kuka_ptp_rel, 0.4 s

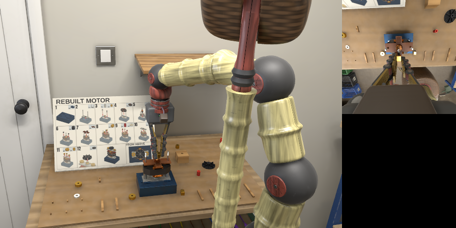R joints -13 -7 22 94 0 71 25, 495 108 186, 0 0 -100, -20 -98 0, 13. Torso joints 23. Base. Camera -439 520 766, 83 -40 -39, -42 -91 5

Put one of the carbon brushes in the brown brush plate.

PTP_REL {A1 -0.24, A2 1.46, A3 -0.04, A4 -0.83, A5 -0.47, A6 1.49, A7 0.39}
GRIP(7.5)
